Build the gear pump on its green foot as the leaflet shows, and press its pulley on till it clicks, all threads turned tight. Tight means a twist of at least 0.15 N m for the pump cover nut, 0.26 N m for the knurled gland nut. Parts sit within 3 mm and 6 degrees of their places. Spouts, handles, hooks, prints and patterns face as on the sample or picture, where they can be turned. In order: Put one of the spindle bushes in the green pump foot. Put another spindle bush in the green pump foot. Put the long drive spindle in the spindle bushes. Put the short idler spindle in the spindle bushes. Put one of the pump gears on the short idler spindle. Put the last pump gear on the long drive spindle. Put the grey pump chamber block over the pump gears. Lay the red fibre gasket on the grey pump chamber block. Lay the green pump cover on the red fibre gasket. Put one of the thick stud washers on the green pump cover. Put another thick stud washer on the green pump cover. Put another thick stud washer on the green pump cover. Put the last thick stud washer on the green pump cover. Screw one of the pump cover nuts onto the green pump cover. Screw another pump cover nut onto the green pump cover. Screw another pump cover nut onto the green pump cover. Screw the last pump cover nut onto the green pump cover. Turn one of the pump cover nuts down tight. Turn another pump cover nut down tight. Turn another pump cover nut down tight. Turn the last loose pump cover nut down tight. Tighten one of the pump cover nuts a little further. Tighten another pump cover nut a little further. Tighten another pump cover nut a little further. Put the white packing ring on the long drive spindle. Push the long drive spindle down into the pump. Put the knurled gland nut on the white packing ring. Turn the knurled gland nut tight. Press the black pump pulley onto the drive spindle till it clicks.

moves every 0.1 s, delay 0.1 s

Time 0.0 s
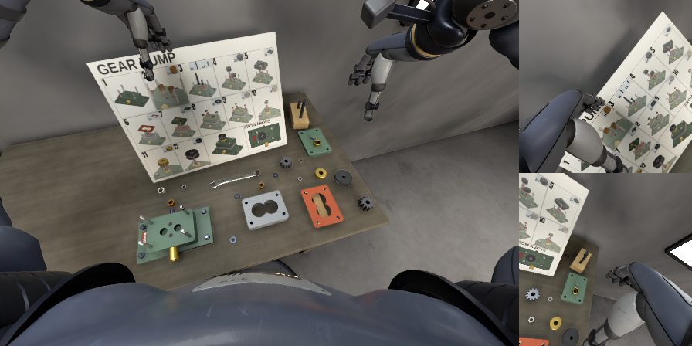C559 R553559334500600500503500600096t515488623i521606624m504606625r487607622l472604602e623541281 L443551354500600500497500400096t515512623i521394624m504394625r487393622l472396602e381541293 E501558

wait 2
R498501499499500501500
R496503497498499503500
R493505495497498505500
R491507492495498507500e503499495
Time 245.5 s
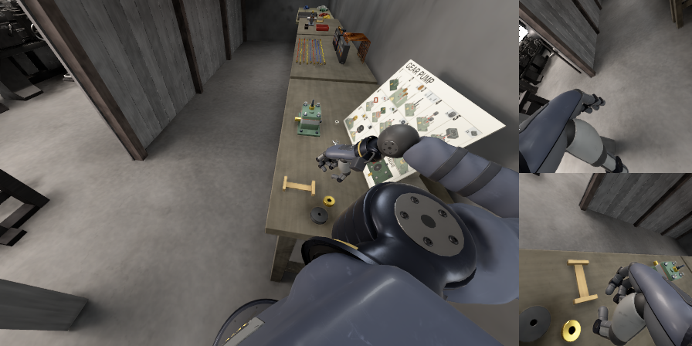C548 R555610345500600500440500580011t518529607i517565608m506544574r490540566l478539560e619561263 L365581228500600500521500402096t515512623i521394624m504394625r487393622l472396602e399548132 E458548

L502499501 B510500441
R502500500 B512500433
L499501502 B513500428
B513500426
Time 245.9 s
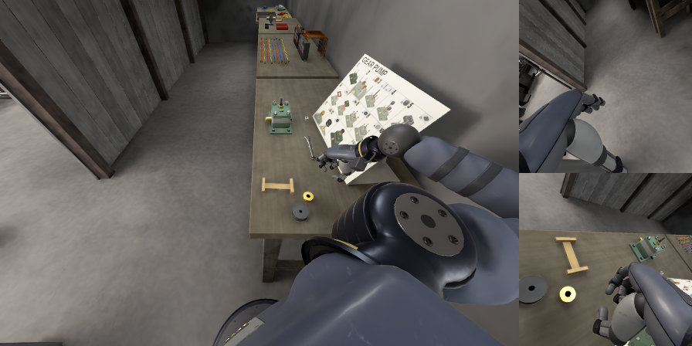C548 R556609345500600500440500580011t518529607i517565608m506544574r490540566l478539560e618561265 L365581228500600500520500402096t515512623i521394624m504394625r487393622l472396602e402548129 E458548

B512500426
B512500430
B511500438
B509500448
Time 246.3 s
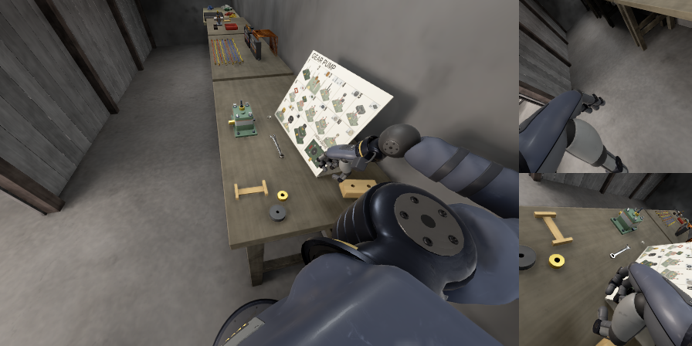C548 R555610345499600500440500580011t518529607i517565608m506544574r490540566l478539560e618561265 L365580228500600500521500402096t515512623i521394624m504394625r487393622l472396602e401548130 E458548

R499500500 B507500460
B504500474
R499500499 L501499498 B502500489
L501499497
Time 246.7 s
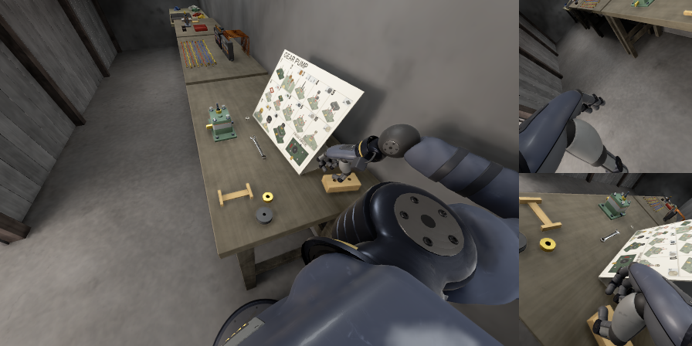C548 R555610345499600500440500580011t518529607i517565608m506544574r490540566l478539560e619561263 L365581228500600500520500402096t515512623i521394624m504394625r487393622l472396602e399548132 E458548

R499499500
hold
hold
hold
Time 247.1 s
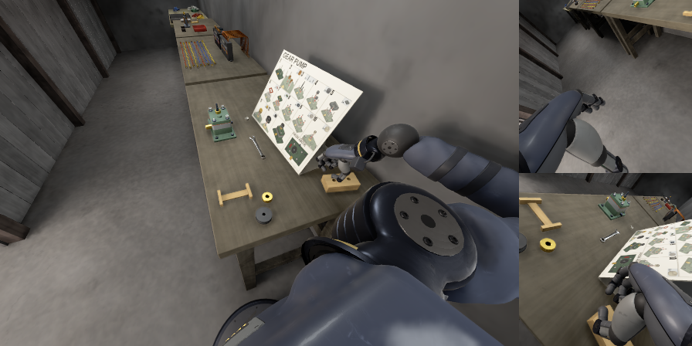C548 R555609345499600500440500580011t518529607i517565608m506544574r490540566l478539560e619561264 L365580228500600500521500402096t515512623i521394624m504394625r487393622l472396602e399548132 E458548

hold
hold
R507502507499501497500t500499500i500502500
R515505515497501494500
R523508523496502492500i500501500e501494522
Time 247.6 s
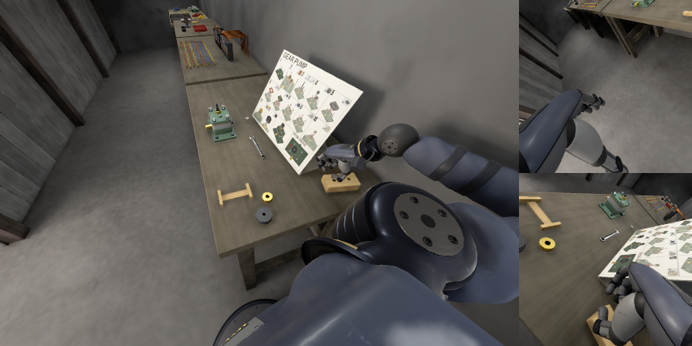C548 R558610348504600498441504581012t518528607i518566608m506544574r490540566l478539560e619559267 L365580228500600500521500402096t515512623i521394624m504394625r487393622l472396602e399548133 E458548

R529509527496502491500e501494522
R535509528498502492500e500494518
R538509528501503493500e500496511
R536508531503503495500e499500512
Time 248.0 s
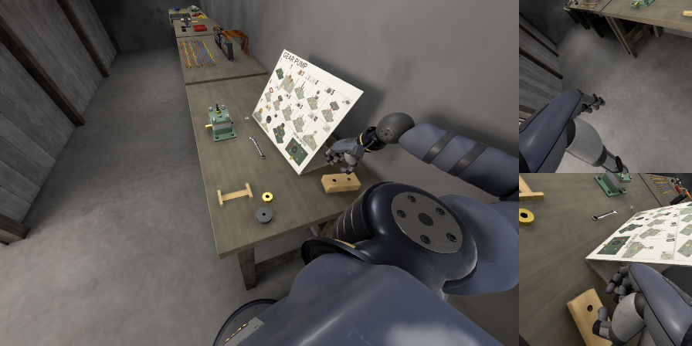C548 R571614358514599494444513582013t518528607i518567608m506544574r490540566l478539560e619557275 L365580228500600500521500402096t515512623i521394624m504394625r487393622l472396602e399547132 E458548

R532507534505502496500e498504515
R528506539507501497500e498504516
R524505541508501498500e497504519
R519503541508500498500e496503522
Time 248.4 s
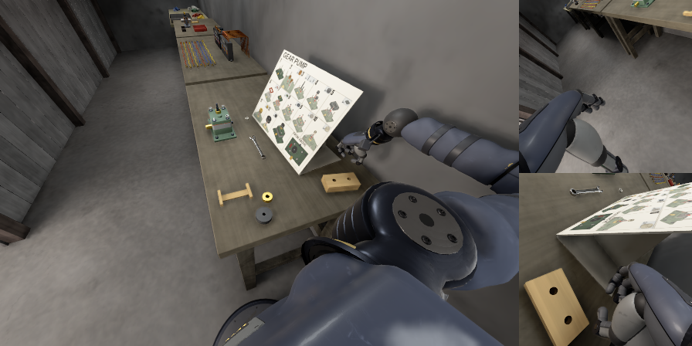C548 R585617374519598501447509584013t518528607i518567608m506544574r490540566l478539560e618559282 L365580228500600500521500402096t515512623i521394624m504394625r487393622l472396602e399548132 E458548

R514502539508499497500e495504523
R509502534508499497500
R505502526506499497500
R502501514
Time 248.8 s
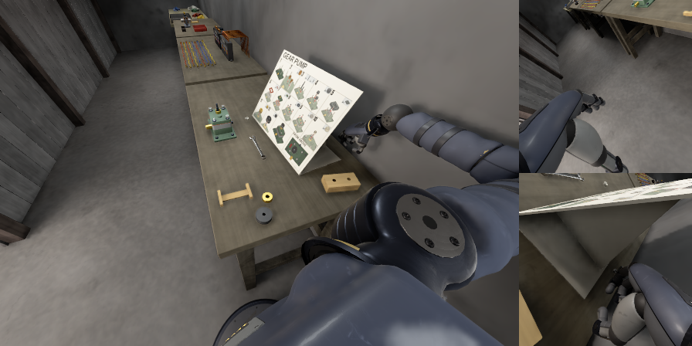C548 R591618391523597512446502584013t518528607i518567608m506544574r490540566l478539560e616560291 L365580228500600500521500402096t515512623i521394624m504394625r487393622l472396602e399548132 E458548

hold
hold
hold
hold
